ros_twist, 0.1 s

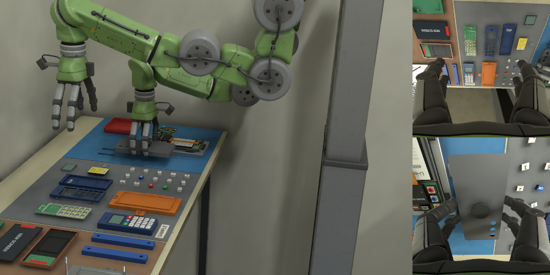R 465 -41 910, 0 -1 -100, 0 100 -1, 76, tips 18 -47 146, 18 45 147, -18 45 147, -18 -47 146. L 543 285 1109, 0 0 -100, 0 -100 0, 126, tips 18 74 147, 18 -74 147, -18 -74 147, -18 74 147. Base. Camera -27 1606 1616, 17 -92 -37, -98 -20 4

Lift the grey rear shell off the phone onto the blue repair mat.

right_twist: {linear: {x: 0.003, y: 0.007, z: -0.087}, angular: {x: 0.00, y: 0.00, z: 0.00}}
right_gripper: {position: 0.061}
right_thumb: {thumb_x: 0.000, thumb_y: 0.000, thumb_z: 0.000}
right_index: {index_x: 0.000, index_y: 0.000, index_z: 0.000}
right_middle: {middle_x: 0.000, middle_y: 0.000, middle_z: 0.000}
right_ring: {ring_x: 0.000, ring_y: 0.000, ring_z: 0.000}
left_twist: {linear: {x: 0.000, y: 0.000, z: 0.000}, angular: {x: 0.00, y: 0.00, z: 0.00}}
left_gripper: {position: 0.126}
left_thumb: {thumb_x: 0.000, thumb_y: 0.000, thumb_z: 0.000}
left_index: {index_x: 0.000, index_y: 0.000, index_z: 0.000}
left_middle: {middle_x: 0.000, middle_y: 0.000, middle_z: 0.000}
left_ring: {ring_x: 0.000, ring_y: 0.000, ring_z: 0.000}
cmd_vel: {linear: {x: 0.000, y: 0.000}, angular: {z: 0.00}}
